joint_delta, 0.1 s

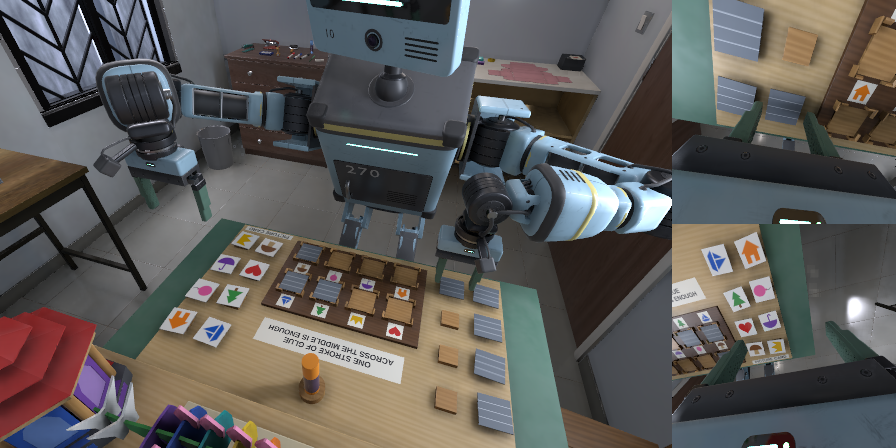R joints 143 58 -90 101 -74 106 -135, 486 -331 1047, 0 0 -100, 0 -100 0, 110. L joints 128 56 -93 136 95 -89 79, 367 216 903, 0 0 -100, 0 -100 0, 58. Torso joints 356. Base. Camera 880 101 1434, -74 -22 -64, -30 95 2

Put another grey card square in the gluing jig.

L483500491502477509501500 B500500500
